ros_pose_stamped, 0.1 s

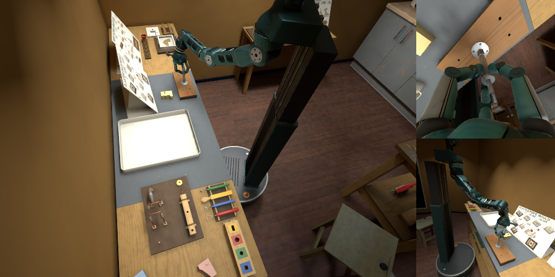R 509 -348 932, -16 -13 -98, -73 -65 21, 11, tips 0 -13 151, 12 7 152, -12 7 152. Base. Camera 242 840 1863, 2 -58 -82, -99 -13 6
pose: {position: {x: 0.5087, y: -0.3484, z: 0.9320}, orientation: {x: 0.908, y: -0.405, z: -0.048, w: 0.095}}
gripper: {position: 0.0110}
thumb: {thumb_x: 0.0000, thumb_y: -0.0132, thumb_z: 0.1512}
index: {index_x: 0.0124, index_y: 0.0071, index_z: 0.1520}
middle: {middle_x: -0.0121, middle_y: 0.0070, middle_z: 0.1521}
base: {forward: 0.0000, left: 0.0000, turn_left: 0.000}

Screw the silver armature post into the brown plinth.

pose: {position: {x: 0.5095, y: -0.3492, z: 0.9299}, orientation: {x: 0.783, y: -0.613, z: -0.065, w: 0.081}}
gripper: {position: 0.0000}
thumb: {thumb_x: 0.0000, thumb_y: -0.0055, thumb_z: 0.1477}
index: {index_x: 0.0014, index_y: -0.0009, index_z: 0.1460}
middle: {middle_x: -0.0023, middle_y: -0.0009, middle_z: 0.1455}
base: {forward: 0.0001, left: 0.0000, turn_left: 0.000}
